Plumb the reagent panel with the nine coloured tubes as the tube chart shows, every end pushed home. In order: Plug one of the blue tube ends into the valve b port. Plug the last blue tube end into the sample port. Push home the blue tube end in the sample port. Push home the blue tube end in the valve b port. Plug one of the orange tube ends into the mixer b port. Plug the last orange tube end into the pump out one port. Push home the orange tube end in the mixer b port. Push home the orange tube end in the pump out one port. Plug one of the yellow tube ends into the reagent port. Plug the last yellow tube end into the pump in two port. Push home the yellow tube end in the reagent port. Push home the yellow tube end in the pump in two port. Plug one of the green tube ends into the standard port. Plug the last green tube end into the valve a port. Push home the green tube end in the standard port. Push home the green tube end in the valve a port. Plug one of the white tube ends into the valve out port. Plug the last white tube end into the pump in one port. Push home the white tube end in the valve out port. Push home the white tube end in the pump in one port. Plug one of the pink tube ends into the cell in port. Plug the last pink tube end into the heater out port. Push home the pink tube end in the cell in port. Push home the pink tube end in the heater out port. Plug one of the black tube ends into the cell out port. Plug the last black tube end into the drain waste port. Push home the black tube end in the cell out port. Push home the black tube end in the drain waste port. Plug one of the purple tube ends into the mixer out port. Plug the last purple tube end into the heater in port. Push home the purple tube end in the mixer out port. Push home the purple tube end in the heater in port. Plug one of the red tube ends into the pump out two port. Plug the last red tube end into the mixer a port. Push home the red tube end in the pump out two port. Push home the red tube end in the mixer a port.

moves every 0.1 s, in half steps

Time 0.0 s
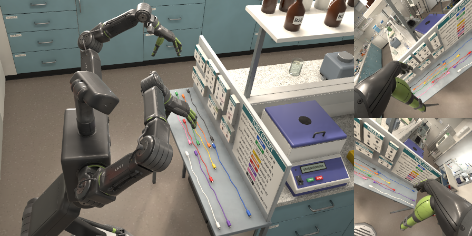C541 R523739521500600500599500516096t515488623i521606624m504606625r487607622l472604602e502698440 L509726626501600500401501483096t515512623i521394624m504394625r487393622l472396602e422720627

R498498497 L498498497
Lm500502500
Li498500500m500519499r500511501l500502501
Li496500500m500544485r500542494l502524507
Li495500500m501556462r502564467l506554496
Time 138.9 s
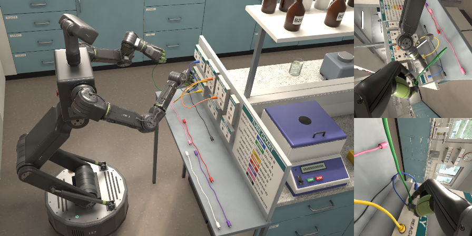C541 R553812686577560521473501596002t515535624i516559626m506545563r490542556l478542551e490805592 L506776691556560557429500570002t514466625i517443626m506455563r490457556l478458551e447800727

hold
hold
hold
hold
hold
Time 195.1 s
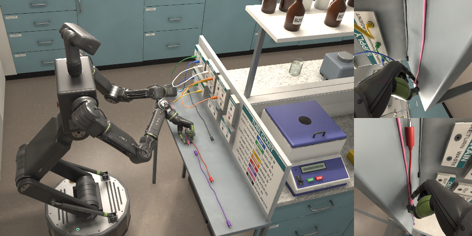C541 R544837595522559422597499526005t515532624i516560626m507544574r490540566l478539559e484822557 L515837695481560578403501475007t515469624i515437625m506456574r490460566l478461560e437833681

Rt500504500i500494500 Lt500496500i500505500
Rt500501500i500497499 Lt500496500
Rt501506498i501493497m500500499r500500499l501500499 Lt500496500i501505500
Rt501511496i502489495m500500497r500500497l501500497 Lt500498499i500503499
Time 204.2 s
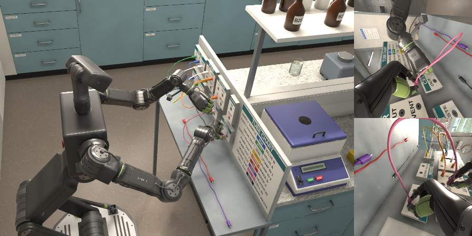C541 R583812582577560518476501597002t515534624i516557625m507545563r490543556l478542551e518802489 L566784598573564523470500595001t515465625i516442625m507455563r490458556l478458551e478803633

hold
hold
hold
hold
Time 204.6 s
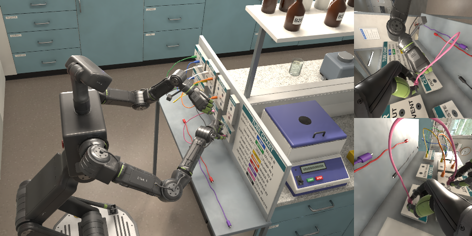C541 R584811582577560520474501597002t516534624i517557625m507545563r490543556l478542551e518801489 L566784598573564523470500595001t515465625i516442625m507455563r490458556l478458551e478803633

R506500498500494500500t501516495i502486495m500500501l500500501
R509500496499490498500t502526489i504476489m500499501r500500501
R512498497t503533483i506469483
R513498498500496500500t503533483i506468482
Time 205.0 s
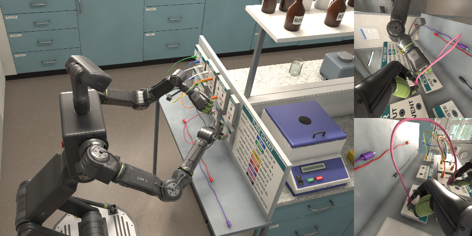C541 R584811582576560524469502595000t517536623i516557625m507545563r490543557l478542551e518801489 L566784597573564523470500595001t515465625i516442625m507455563r490458556l478458551e478803633

R515498497i507467482r500500499
R517500496502498499500m500501499l501500499
hold
hold
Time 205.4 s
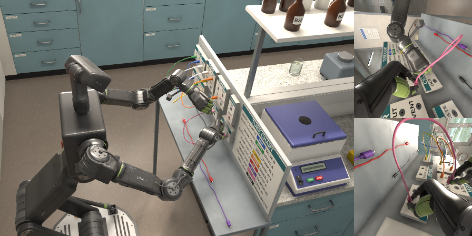C541 R585811582575561526467501594000t518537623i516558625m507545563r490543556l478542551e518800489 L566784598573564523470500595001t515465625i516442625m507455563r490458556l478458551e478803633

R512500497499502498500t500530485
hold
hold
R511500495
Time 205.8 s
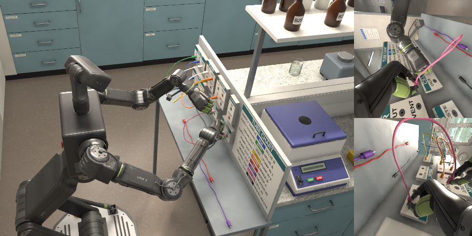C541 R585811582575561526467501594000t518537623i516558625m507545563r490543556l478542551e519800489 L566784598573564523470500595001t515465625i516442625m507455563r490458556l478458551e478803633

R507500493499504498500
R510500493
R514500493499500498500
L499498498
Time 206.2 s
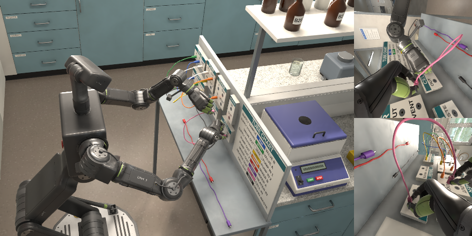C541 R585811582575561526467501594000t518537623i516558625m507545563r490543556l478542551e519800489 L566784598574564523470500595001t515465625i516442625m507455563r490458556l478458551e478803633

hold
Rt499529485i507465481r500501500
hold
Rt499523490i505473487
R508498497t499508498i501490497r500499500
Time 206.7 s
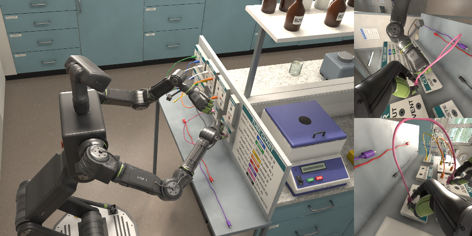C541 R585811582575561526467501594000t517537623i516558625m507545563r490543556l478542551e519800489 L566784598573564523470500595001t515465625i516442625m507455563r490458556l478458551e478803633

R502498499500500500500t500499500i499501500
R500498500t500497500i499503500
R497500499501500494500t500496500i499504500
R486502497504502485500t500497500
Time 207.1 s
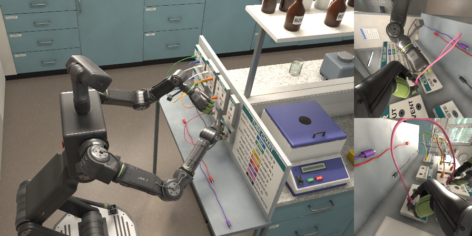C541 R585811582576560526466502594004t517534623i515561626m507545563r490542556l478542551e518800488 L567785597573564523470500595001t515465625i516442625m507455563r490458556l478458551e479803633

R475504493507504475500i500502500
R472504490512506468500t500499500m500499503r500499502l500499502
R472506490512506465500t499498501m500499504r500499504l500499503
R474506491512506465500t498498501i500501500m499498508l501498506
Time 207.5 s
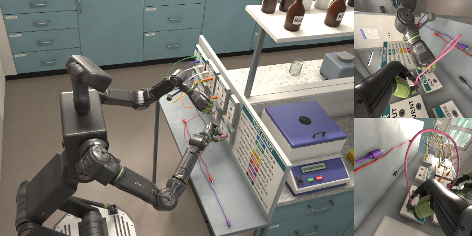C541 R580812580588540527470502595007t517532623i515563626m507545565r490541558l478541552e513810482 L566784597573564523470500595001t515465625i516442625m507455563r490458556l478458551e478803633

R477504494510504469500t498498501m499499504r500499506l500499504
R485502496506502481500m500498505r500499505
Rm500499503r500499504l500500502
Rm500499503
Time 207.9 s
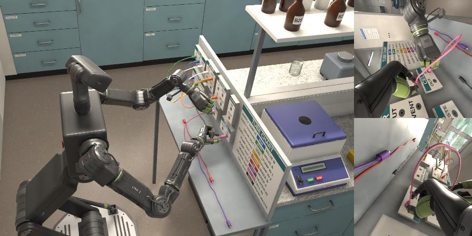C541 R577812579593525527472501596008t515530624i515564626m507542571r490540564l478540556e507817480 L566784598573564523470500595001t515465625i516442625m507455563r490458556l478458551e478803633

Rm500500502r500500502
Rt499505500i500494500m500501502l501500502
R502500503t500505500
R503504505t500505500i501494500
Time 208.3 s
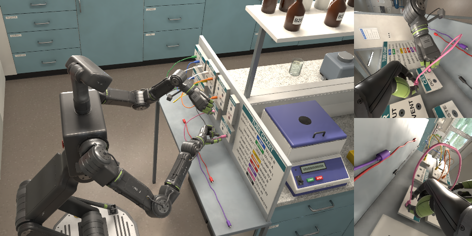C541 R578813580593525527472501596004t515533625i515560626m507543573r490540566l479539559e508817480 L566784598573564523470500595001t515465625i516442625m507455563r490458556l478458551e478803633

R502502503t500502499i500497499
Rt500506498i501493498m500501499r500500499
R498498501t500501499i500497499m500501500r500501500
R498498501t500505499i501494499m500500499r500500499l500500499
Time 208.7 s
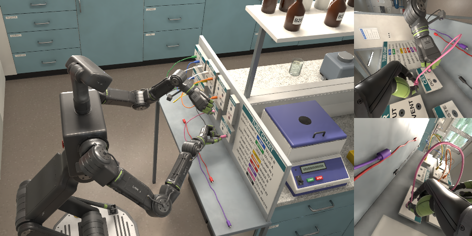C541 R579813580593525527472501596000t515537623i516555625m507544573r490540566l479539559e508817481 L566784598573564523470500595001t515465625i516442625m507455563r490458556l478458551e478803633

R503494501t501505499i501495498m500500497r500500497l500500498
R508492502
R514494500t500505499i501495498m500500497r500500497l500500498
R516496499t500506498i501494498m500500497r500500497l500500498
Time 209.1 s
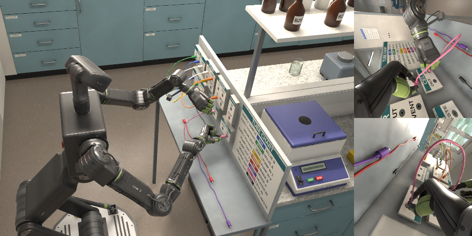C541 R579813580593526527472501596000t516537624i517554624m507544570r490540563l479540557e509816481 L566784597573564523470500595001t515465625i516442625m507455563r490458556l478458551e478803633

R515498497t500508498i501493498m500500497l501501498
R513498498499502498500t500509497i501492497m500500497r500500497l501501498
Rm500500497r500500497l501501498
hold
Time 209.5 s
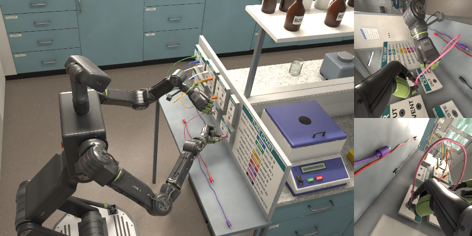C541 R580813580593526527472502596000t516537624i517553624m507544567r490540560l479541554e509815481 L566784597573564523470500595001t515465625i516442625m507455563r490458556l478458551e478803633

Rm500500497r500501498l500500498
R512496499
R513494501
R518494502m500501498r499501498l500501498
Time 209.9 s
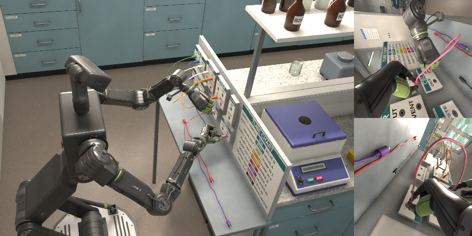C541 R580812581593526527472501596000t516537624i517553624m507544564r490541558l479541552e509815482 L566784597573564523470500595001t515465625i516442625m507455563r490458556l478458551e478803633

R524498500
R526498499
R528498498r500502499
hold
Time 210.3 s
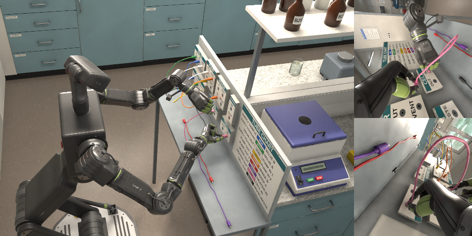C541 R581812581593526527472501596000t516537624i517552623m507545563r490542556l478542551e510814482 L566784597574564523470500595001t515465625i516442625m507455563r490458556l478458551e478803633

hold
Rt500505499i500497500m500500501r500500501l500500501
Rm500499502r500499502l500499502
R519500496m500500502 L505500497
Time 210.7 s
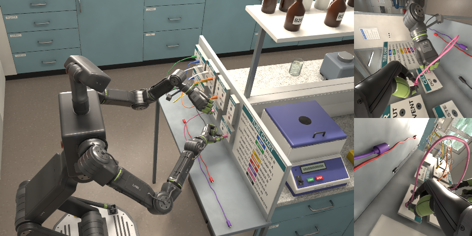C541 R581812581593526527472501596000t516536624i517552624m507544564r490542557l478541552e510814482 L566784598574564523470500595001t515465625i516442625m507455563r490458556l478458551e478803633

R515500497t500503499i500501500m500500503r500499502 L519500475
R508498497500500500500t500497500i499508501m500500504r500497504l500500503 L535500452e521472488
R503498498t499493500i498512501m499499508r500500505l500499503 L545500442e524456496
R497496499t499491501i498512501r500499504 L547498451e525450495
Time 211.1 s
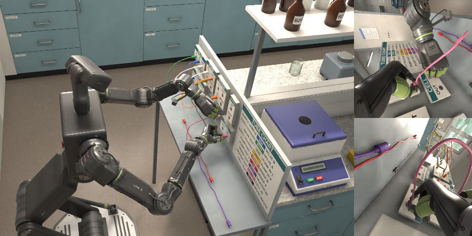C541 R582812581593526527472501596005t515532624i516560625m506544570r490541562l478540555e510814482 L574785588573564523470499595001t515465625i516442625m507455563r490458556l478458551e482798631

R483492497t499492501i498511501l501498504 L538496471500500500500e518458498
R467486491t500497500i500504500m500500502r500500502 L525494490e511474498
R452476480m500500502r500500502 L512494499e507488495
R438468473498502501500t500501500i500499500r500500502l500500502 Le502496499
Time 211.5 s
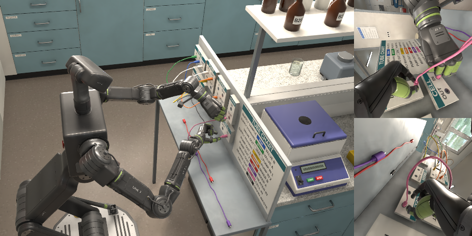C541 R574809578593526527472502596012t515528624i515566625m506544574r490540564l479538559e508816479 L579784586573564523470499595001t515465625i516442625m507455563r490458556l478458551e485792630

R424466467497508507500r500500502 L497496499
R412470463497514514500
R405476464496520519500
R402482460496524522500
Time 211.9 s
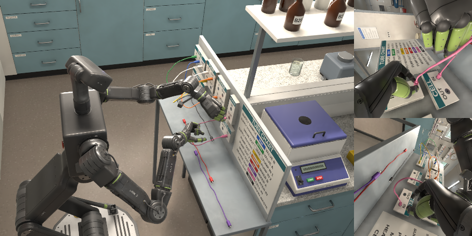C541 R555804570592536516482501598012t515528624i515566625m506544574r490541566l478539560e503821476 L579784586573564523470500595001t515465625i516442625m507455563r490458556l478458551e485791630

R417486450497530524500e485524520
R437490436498534521500
R468496418500540517500
R493498401502544513500
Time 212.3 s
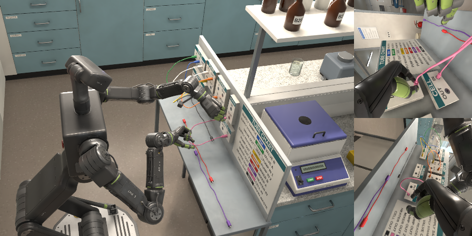C541 R544803554587549493508500600011t515528624i515566625m506544574r490541566l478539560e500824478 L579784586573564523470500595001t515465625i516442625m507455563r490458556l478458551e485791630

R509500392503548512500
R512500390502548511500
R512502390502548511500
R513500392502546511500 L498498501
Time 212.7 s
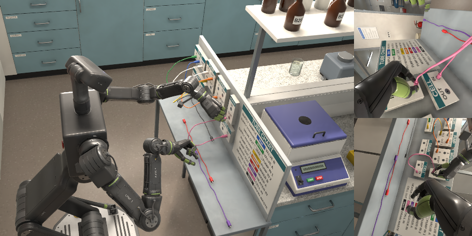C541 R546803529576556466541499591011t515528624i515566625m506544574r490541566l478539560e497825471 L579784586573564523470500595001t515465625i516442625m507455563r490458556l478458551e485791630

R514500403501542509500
R510500423500534507500
R505500458501520504500
R500498486
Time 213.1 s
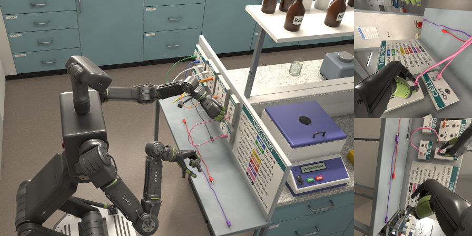C541 R548804515565559453558500581011t515528624i515566625m506544574r490541566l478539560e496824465 L579784586573564523470500595001t515465625i516442625m507455563r490458556l478458551e485791630

hold
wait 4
R499498503
hold
hold
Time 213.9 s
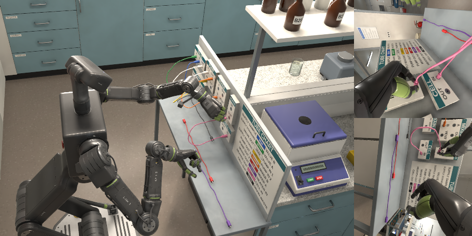C541 R548804515565559453559500581011t515528624i515566625m506544574r490541566l478539560e496824466 L579784586573564523470500595001t515465625i516442625m507455563r490458556l478458551e485791630

hold
L502498503500504500500
L509496506500506500500
L512496507500506500500
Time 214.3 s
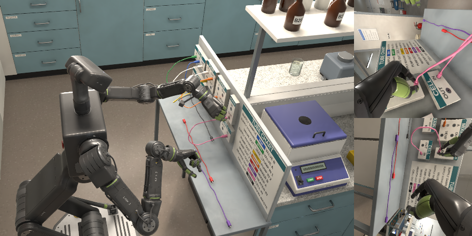C541 R548804515565559453559500581011t515528624i515566625m506544574r490541566l478539560e496824466 L581784586574564521473499596001t515465625i516442625m507455563r490458556l478458551e485791630

L508498504
L506498505
L506498505
L505500504502498499500
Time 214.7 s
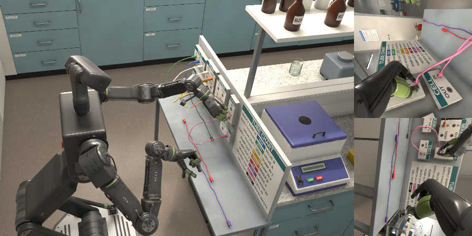C541 R547803515565559453559500581011t515528624i515566625m506544574r490541566l478539560e496824466 L582784587574564520474499597001t516465625i516442625m507455563r490458556l478458551e486790629

hold
R498498501
L503500505
Lt500482494i503517494r499499500
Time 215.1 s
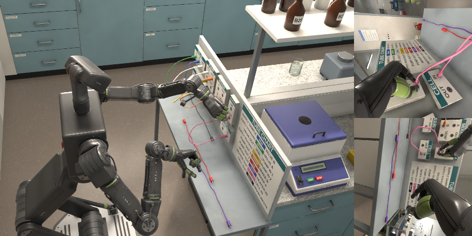C541 R547803515565559453559500581011t515528624i515566625m506544574r490541566l478539560e496824466 L582784587574564521474499596001t516465625i516442625m507455563r490458556l478458551e486790629

L506500508499498498500t501472487i505527487m500500501
L510500510t503464482i507534482
L512500511500500500500i507534481
L512500511
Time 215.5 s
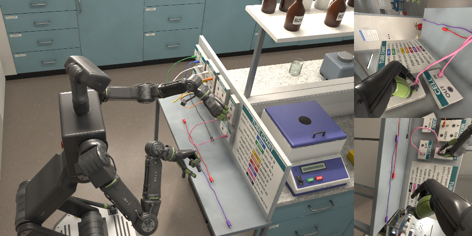C541 R547803515565559453559500581011t515528624i515566625m506544574r490541566l478539560e496824466 L583784587574564520474499597000t517463624i516443625m507455563r489457556l478458551e486789629

L515504514500502500500i507535480m500500499
L515504514t502466482
L515504514
hold
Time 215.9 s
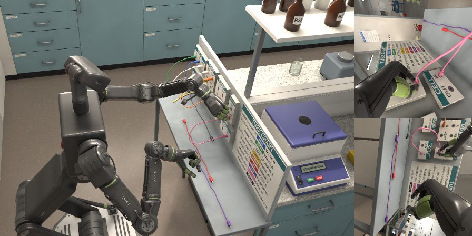C541 R547803515565559453559500581011t515528624i515566625m506544574r490541566l478539560e496824466 L583784587574564519475500597000t517462624i516442625m507455563r489457556l478458551e486789629

hold
hold
L507502510t499477490i504524489
L501500504500500500500t500495498i501506498
L499498503t500502500i499499500
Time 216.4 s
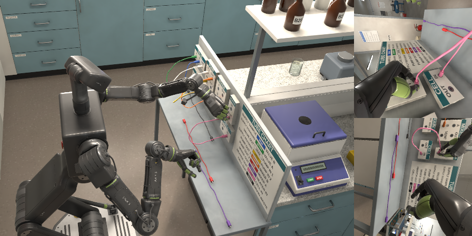C541 R548804515565559453559500581011t515528624i515566625m506544574r490541566l478539560e496824466 L583784587574565519476500597001t517464624i517442626m507455563r489457556l478458551e486789629

L497498502499500496500t500503500i499497500
L490502500504498485500t500506500i499494500m500500501r500500501l500500501
L479506495508496473500t498506500m500501505r500500502l501502503
L473508492511496463500m500501504r500502506l500501503
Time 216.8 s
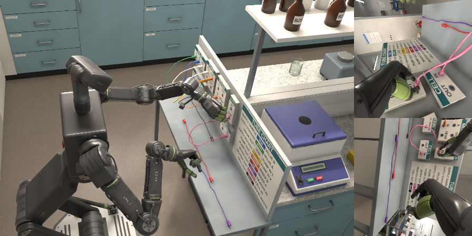C541 R548804515565559453559500581011t515528624i515566625m506544574r490541566l478539560e496824466 L581784587582553523474499597009t517470624i515436626m507456565r490457558l478459553e484794631

L470510492511496459500t498502500i499499499m500501507r500501504l501502505
L473512492512496460500t499500500m500500503
L477510494510496464500i500501500r500500502l500500503
L485504496505498479500m499500502l500500502
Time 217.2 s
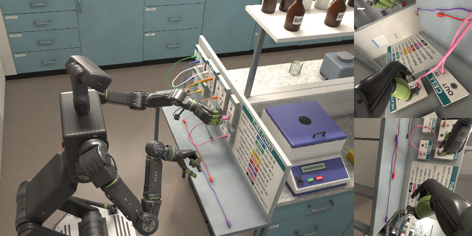C541 R548804515565559453559500581011t515528624i515566625m506544574r490541566l478539560e496824466 L576786585592527528471500596010t515471624i515435625m507456569r490459562l478460557e476806635

L493500497503498493500m499499503r500500502
Lm500500502r500500502l501500501
L498498501500500500500m500500502l501500501
L498498501m500500502l501500501
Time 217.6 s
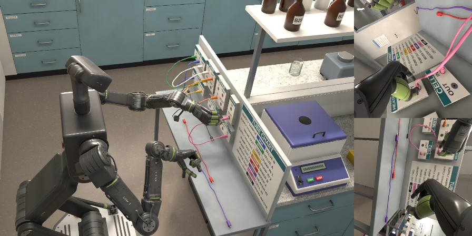C541 R548804515565559453559500581011t515528624i515566625m506544574r490541566l478539560e496824466 L576785585592526529470499595009t515471624i515436626m506456572r490459564l479461559e475808634

Lr500501501
L498498501t499496500i500506500m500500502r500501502
L502500503
L506502505t500496500i501506500
L503502505499498498500t500496500
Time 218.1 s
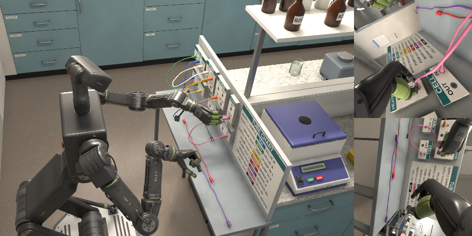C541 R548804515565559453559500581011t515528624i515566625m506544574r490541566l478539560e496824466 L577786586592526529470499595003t515467624i516441626m506456574r490460566l479461559e475808634

Li500502500
L498498501500500500500t500499500i500504499
Lt501495498i501507497m500500498r500500498l500500499
L504494502t500499500i500499500m500501500r501500500l500500501
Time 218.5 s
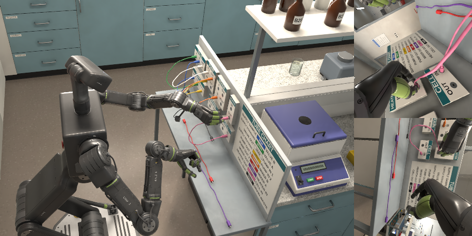C541 R548804515565559453559500581011t515528624i515566625m506544574r490541566l478539560e496824466 L578786586592526529470500595000t515464624i516445625m506456574r490460566l479461559e475808634

L508490502t500501500i500499500
L511492505t500497499i500504499m499500500r500500499l501500500
L514498510t501494498i501506498m500500497r500500497l500500497
Lt500494499
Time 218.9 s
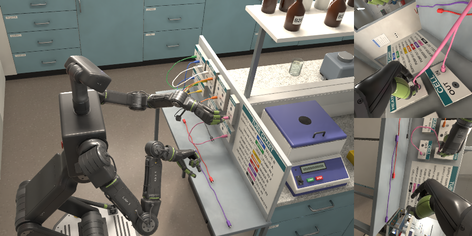C541 R547803515565559453559500581011t515528624i515566625m506544574r490541566l478539560e496824466 L579785586592526529470500596000t516464624i516446624m506457573r490460565l479461559e476807634

Lm501500497r500500497
Lm500500497r500500497l501500498
hold
hold
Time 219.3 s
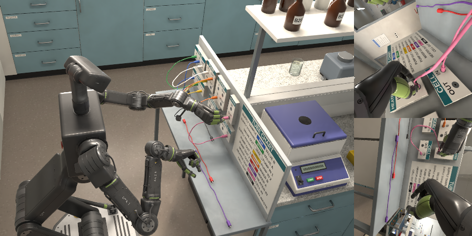C541 R547803515565559453559500581011t515528624i515566625m506544574r490541566l478539560e496824466 L579785586592526529470500595000t516464624i517447624m506457569r490460561l479461556e476807634

Lt500494498m500499498r499499499l500499499
hold
hold
L513500508
L516502509
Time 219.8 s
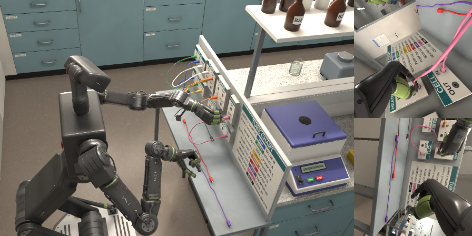C541 R547803515565559453559500581011t515528624i515566625m506544574r490541566l478539560e496824466 L579785586592526529470500595000t516465624i517447624m506456567r490459560l479460555e476807634

L521502512
L523504516
L526504516
L527504518
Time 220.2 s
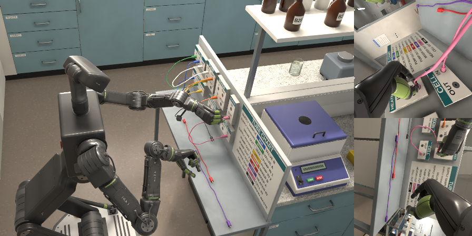C541 R546803515565559453559500581011t515528624i515566625m506544574r490541566l478539560e496824466 L579785586592526528471500596000t517465624i517447624m506456567r490459560l479460555e476806634

hold
hold
hold
hold
hold
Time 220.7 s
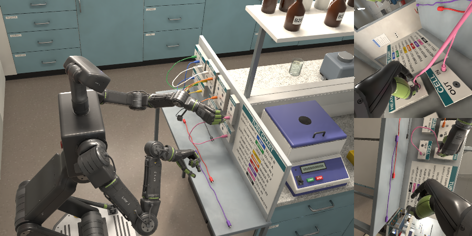C541 R547803515565559453559500581011t515528624i515566625m506544574r490541566l478539560e496824466 L580785586592526529471500596000t516465624i517447624m506456567r490459560l479460555e477806634

L512504511l500500499
L507500507t499497499i500501500m500501501r500500501l501500500
L503498505t499502500i499494501m500501504r500500502l500500502
L499496503500500500500t499507501i498489501r500501505l500500502
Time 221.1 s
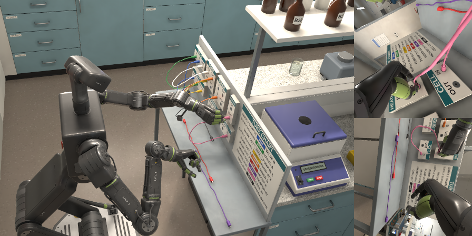C541 R547803515565559453559500581011t515528624i515566625m506544574r490541566l478539560e496824466 L580785586592526529470500595000t516465624i517446624m506456569r490459561l479460555e477806634

L491494501t499507501i498488501m500501504
L479490498t499508501i499490501m500500502l500500502
L457480493t499503500i499496500m500500502r500500502
R495496503 L437470490498500501500i500499500m500499502
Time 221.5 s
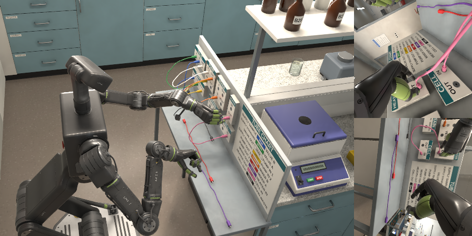C541 R548804516565559453559500581011t515528624i515566625m506544574r490541566l478539560e496824466 L576783585592526529470500595012t515472625i515434626m506457573r490460565l478460558e475807635

R491498516 L420466487498496504500i500501500
R486498536 L409468485497490509500m500500501l501501501e501504494
R478498564 L402474480494482516500e511502480
R473496584 L399482480492476520500e521494471
